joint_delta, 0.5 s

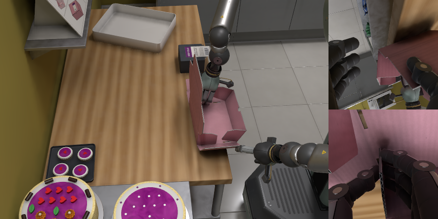R joints 86 21 -114 95 -60 -18 80, 544 -88 855, 23 1 -97, 13 99 4, 0, tips 0 -9 143, 23 5 147, 0 5 146, -23 6 145. L joints 74 80 -117 123 -16 -1 -73, 412 220 890, 33 -61 -73, 91 -2 42, 65, tips 0 43 145, 23 -40 147, 0 -40 147, -23 -41 146. Torso joints 800. Base. Camera 736 1036 1992, -2 -69 -73, -100 5 -2

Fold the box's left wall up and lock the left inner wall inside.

R488494492484510501488500t500520490i500487494m500489496r500491496 L513387494631519147586501t500500500i500500500m500500500r500500500 B500500500
